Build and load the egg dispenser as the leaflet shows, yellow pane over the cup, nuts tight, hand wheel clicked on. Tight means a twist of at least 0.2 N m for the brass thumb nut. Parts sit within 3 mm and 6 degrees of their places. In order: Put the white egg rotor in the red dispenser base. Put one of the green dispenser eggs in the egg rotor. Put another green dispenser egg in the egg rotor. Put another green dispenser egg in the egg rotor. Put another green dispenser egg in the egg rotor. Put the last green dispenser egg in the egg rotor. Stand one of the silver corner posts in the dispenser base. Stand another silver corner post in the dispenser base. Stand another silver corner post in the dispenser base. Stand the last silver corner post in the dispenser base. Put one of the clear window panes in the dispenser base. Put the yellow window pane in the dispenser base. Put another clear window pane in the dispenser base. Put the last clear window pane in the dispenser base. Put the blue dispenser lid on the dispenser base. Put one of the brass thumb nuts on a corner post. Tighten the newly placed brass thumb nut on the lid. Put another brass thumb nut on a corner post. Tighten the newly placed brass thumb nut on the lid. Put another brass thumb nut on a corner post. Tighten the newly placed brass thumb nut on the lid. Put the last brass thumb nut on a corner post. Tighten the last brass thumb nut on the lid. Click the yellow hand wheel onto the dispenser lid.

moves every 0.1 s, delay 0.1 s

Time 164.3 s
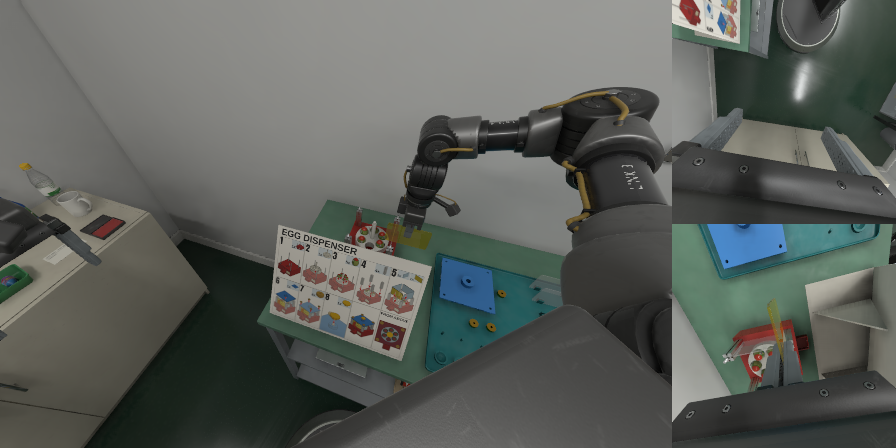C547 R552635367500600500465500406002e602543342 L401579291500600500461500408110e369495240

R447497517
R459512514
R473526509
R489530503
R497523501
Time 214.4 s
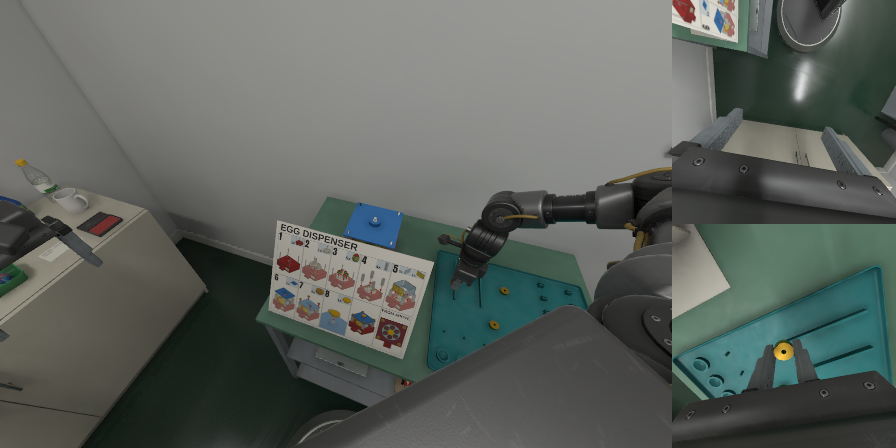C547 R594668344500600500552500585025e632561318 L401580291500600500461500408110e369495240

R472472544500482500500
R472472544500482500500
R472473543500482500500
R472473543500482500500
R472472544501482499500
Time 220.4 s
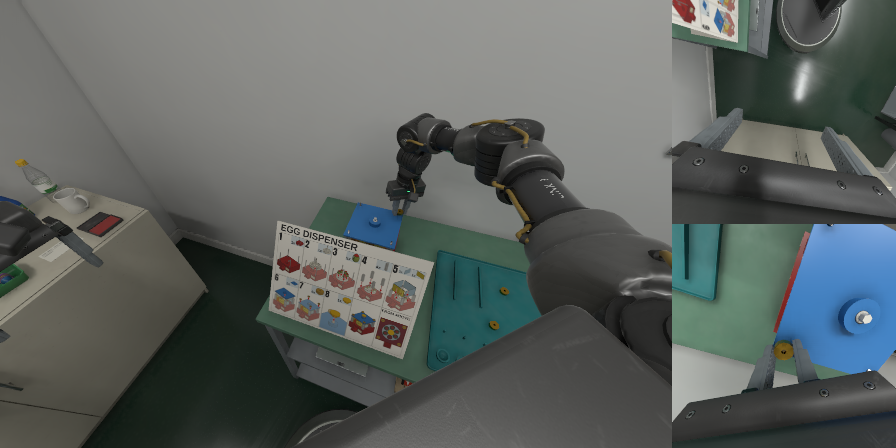C547 R558648402500600500400500490025e581559349 L401580291500600500461500408110e369495240

R501501499500539500506
R500501499500512500500
R500501499500479500500e499494501
R499499500500455500500
R499499500500441500500
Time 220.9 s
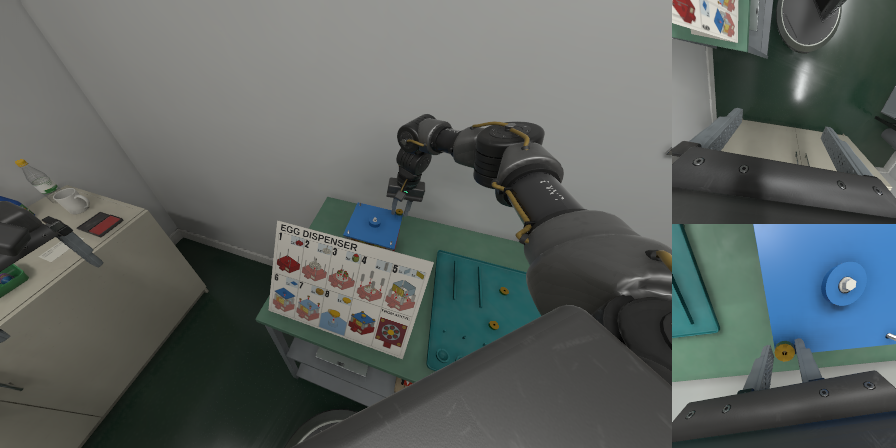C547 R558649402500600500403500524031e581560349 L401580291500600500461500408110e369495240

R499499500500438500500
R500500500500438500500
R500499500500438500500e497487502
R501500499500438500500
R500499499500438500500
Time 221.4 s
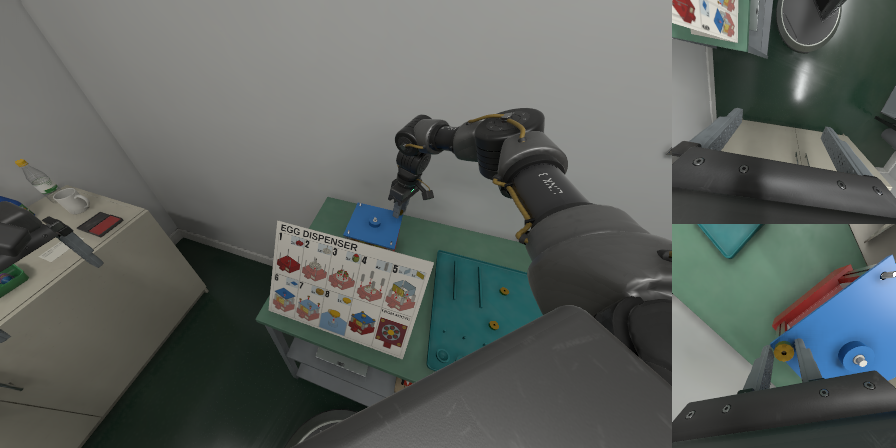C547 R558648402500600500436500423031e580555350 L401580291500600500461500408110e369495240

R500500500500438500500
R499500500500438500500e498498500
R500500500500439500500e500501501
R501500500500439500500e501502500
R501500500500438500500
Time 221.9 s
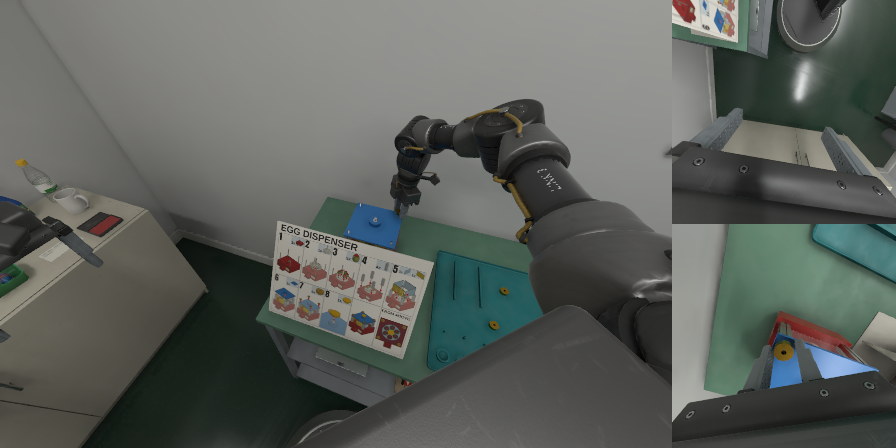C547 R558648402500600500534500406031e580552350 L401580291500600500461500408110e369495240

R500499500500438500500e500501500
R499499500500438500500
R500500500500438500500e501503500
R500500500500438500500
R501501499500438500500e502502500
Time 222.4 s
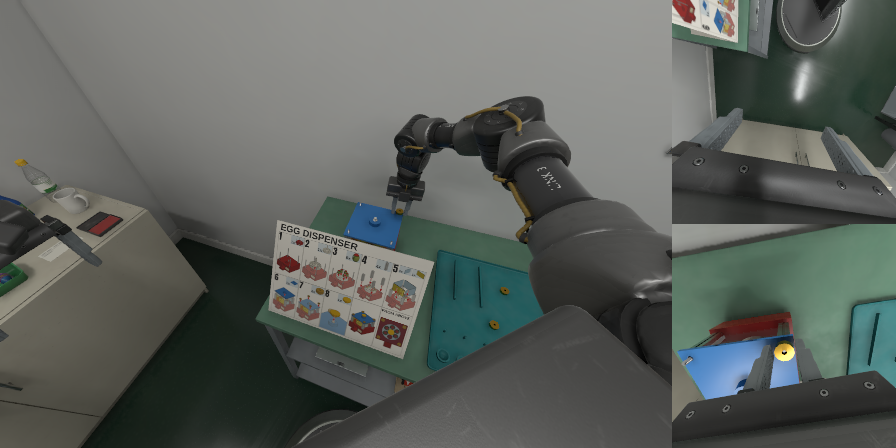C547 R558647402500600500599500483031e579551350 L401579291500600500461500408110e369495240

R500499500500438500500e501502500
R500500500500438501500
R500500500500438500500e500499501
R500499500500438500500e500499500
R500500499500438500500e501501499
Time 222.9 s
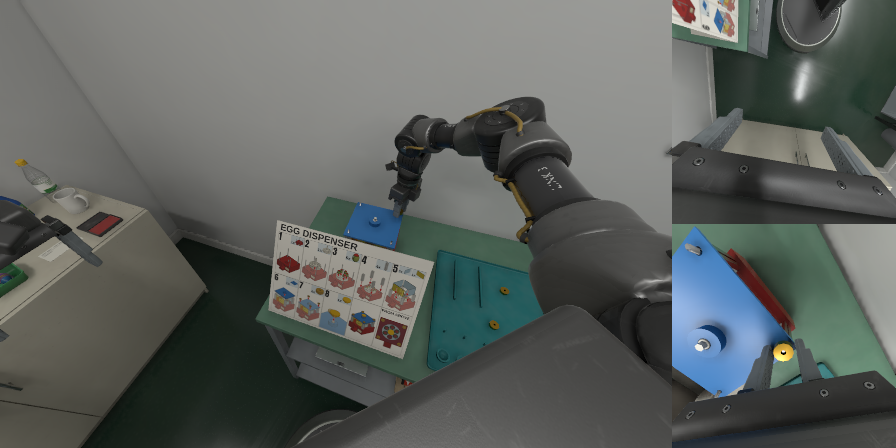C547 R558648402500600500564500577031e579551350 L401580291500600500461500408110e369495240

R500500500500438500500
R500500500500438500500
R500500500500443500486
R500500499500462500500
hold
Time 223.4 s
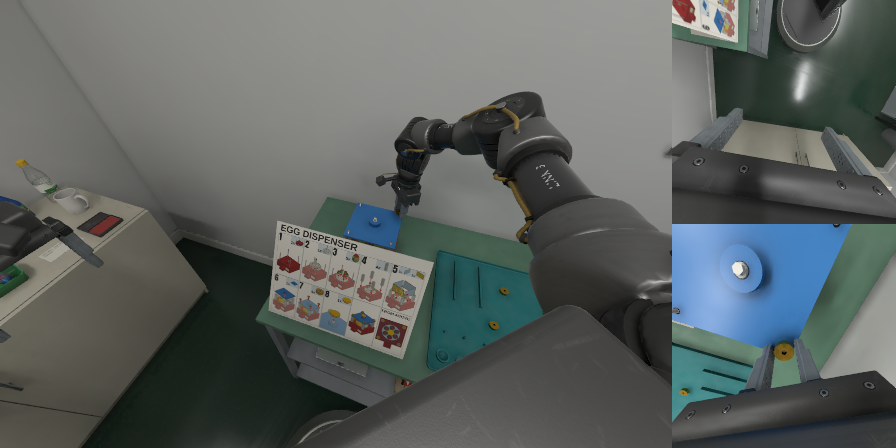C547 R558649402500600500470500595025e578549350 L401580291500600500461500408110e369495240

hold
hold
hold
hold
R500499499500523500500
R500499500500546500500
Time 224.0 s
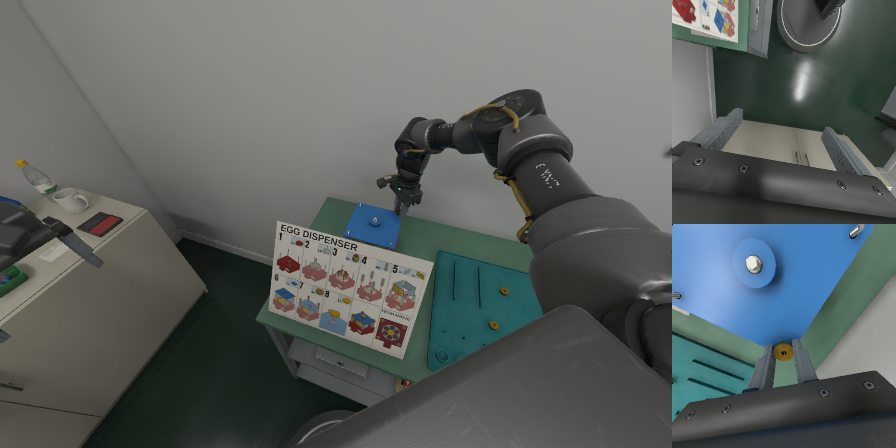C547 R558649402500600500464500593025e578548350 L401580291500600500461500408110e369495240

R500499500500560500500
R500499500500562500500
R500499500500562500500
R500499500500562500500
R500499500500562500500
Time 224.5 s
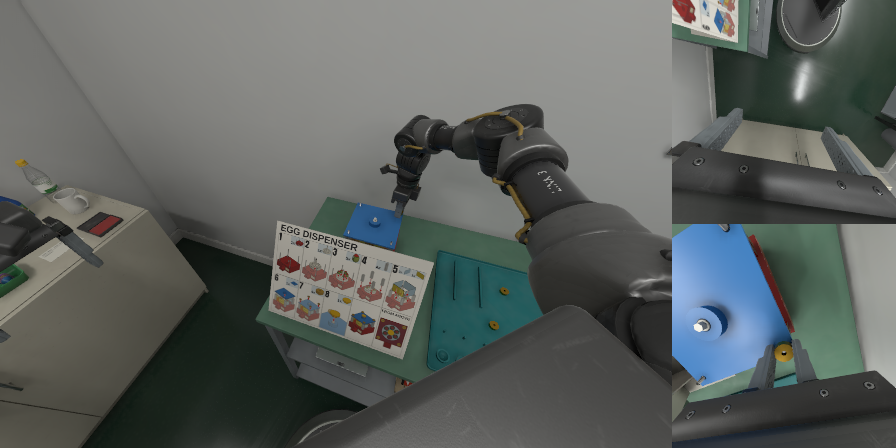C547 R558649402500600500560500580024e580554350 L401580291500600500461500408110e369495240

R500499500500562500500
R500499500501562500500
R500499499501562500500e504504499
R500499499500562500500e501499499
R500499499500561500500
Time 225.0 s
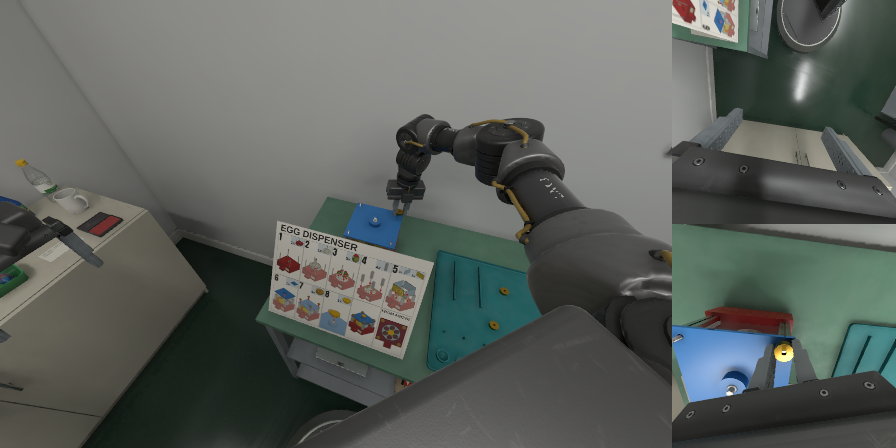C547 R558649402500600500600500498024e581558349 L401580291500600500461500408110e369495240

R500499499500561500500e500500501
R500499499500561500500
R500499500500562500500e499498500
R500499500500562500500
R500499500500562500500e499498501
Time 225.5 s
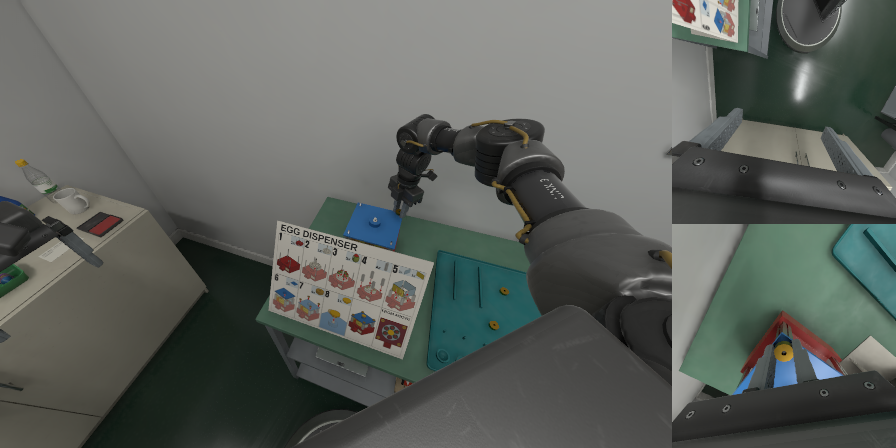C547 R558649402500600500540500408024e581559349 L401580291500600500461500408110e369495240

R500499500500562500500e500498500
R500499500500561500500
R500499500500562500500e500499500
R500499500500562500500e500498499
R500499500500562500500e500498500
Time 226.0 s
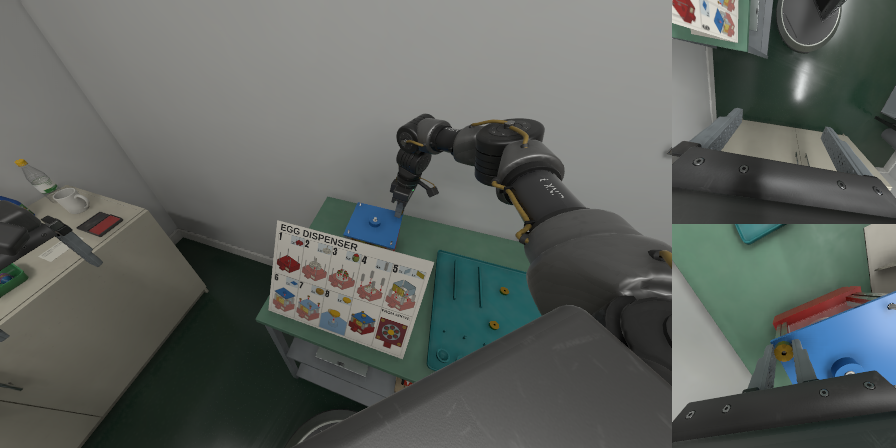C547 R558648402500600500440500420024e581559350 L401580291500600500461500408110e369495240

R500499500500561500500e500499500
R500498500500562500500
R500498500500562500500e500500500
R500498500500559500510
R500498500500538500508
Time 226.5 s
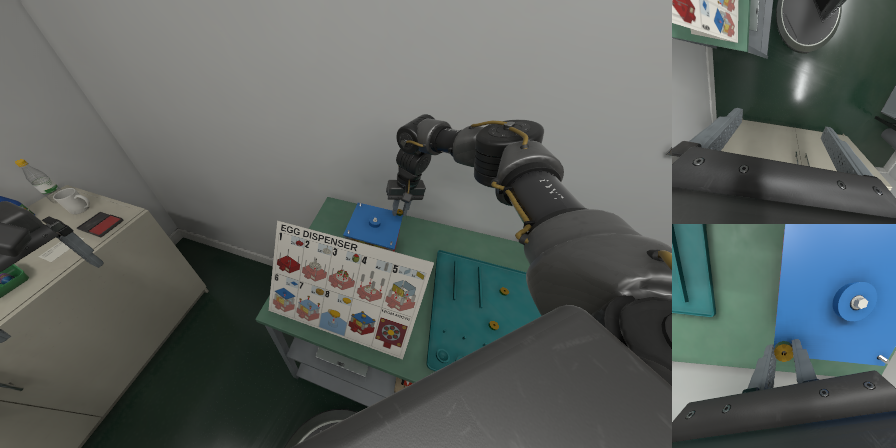C547 R558649402500600500401500511024e581559349 L401580291500600500461500408110e369495240

R500498500500513500500
R500498500500479500500
R500500499500455500500
R500500500500441500500e498488502
R500500500500438500500
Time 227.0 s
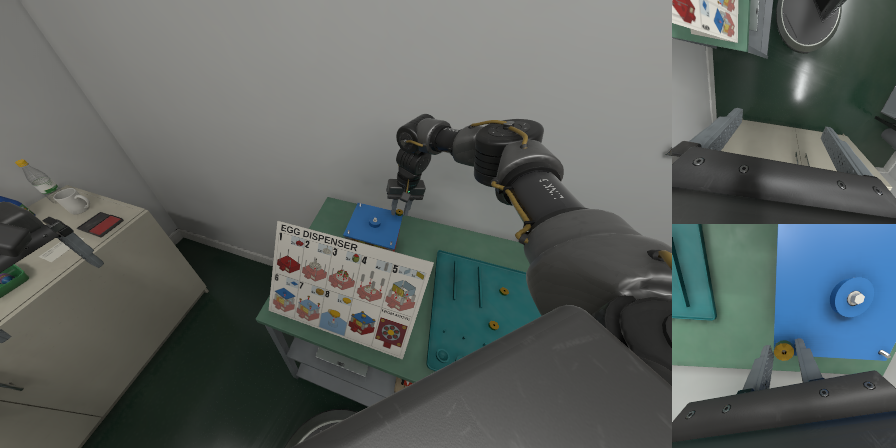C547 R558648402500600500400500496032e581559350 L401580291500600500461500408110e369495240

R500500499500438500500
R500500499500439500500
R500500500500438500500
R500500500500438500500
R500499500500439500500e499496501
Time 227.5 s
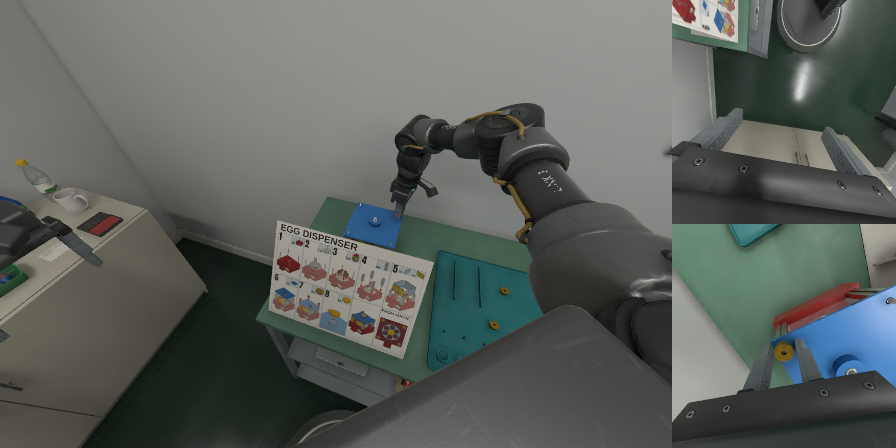C547 R558648402500600500454500411032e580553350 L401580291500600500461500408110e369495240

R500500499500439500500
R500500500500438500500e499499500
R500500500500438500500e499500499
R500499500500438500500e500501500
R501500500500439500500
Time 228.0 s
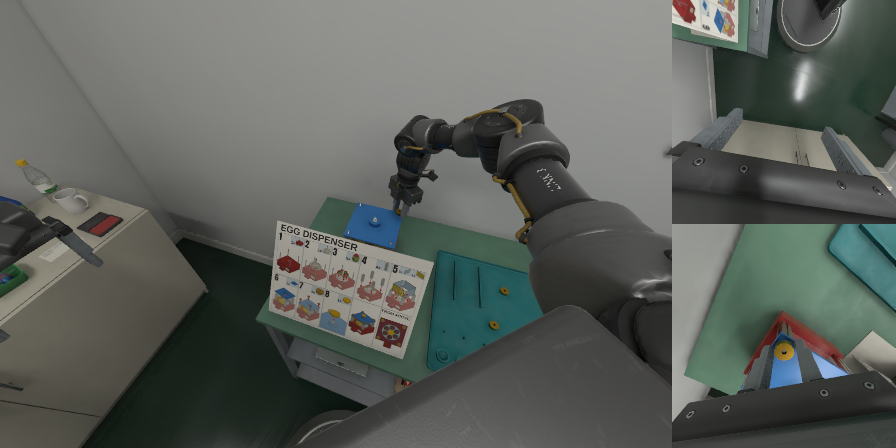C547 R558648402500600500554500416032e579552350 L401580291500600500461500408110e369495240

R500500500500438500500e500499501
R500500500500438500500e500500501
R500500499500439500500e502502501
R500499500500438500500
R500500500500438500500e500500499
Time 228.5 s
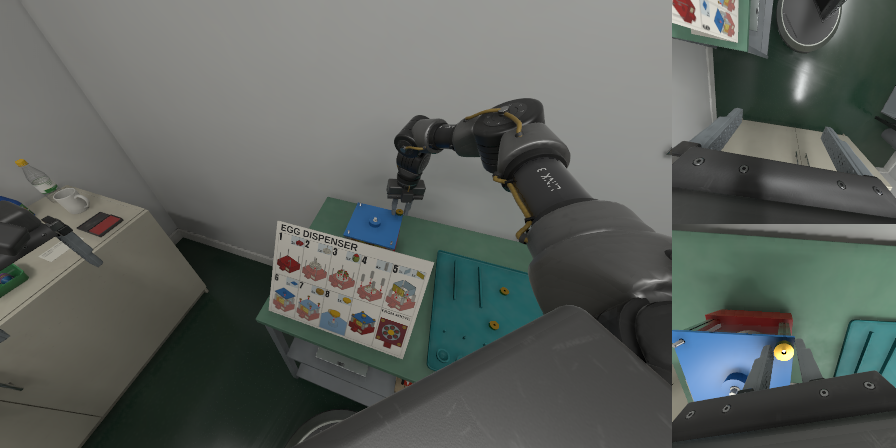C547 R558648402500600500600500504032e579552350 L401580291500600500461500408110e369495240

R500499500500439501500e503502500
R501500499500439501500
R500500500500438500500e500500501
R500500500500437500500e499501500
R500500500500438500500e500502499
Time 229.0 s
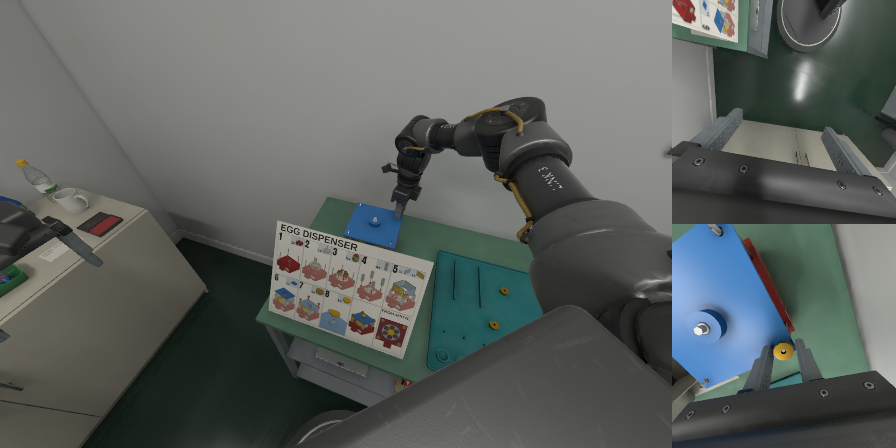C547 R558648402500600500547500588032e580551350 L401580291500600500461500408110e369495240

R500499500500438500500
R499500500500442500486
R499500500500462500500
hold
R500500500500497500500
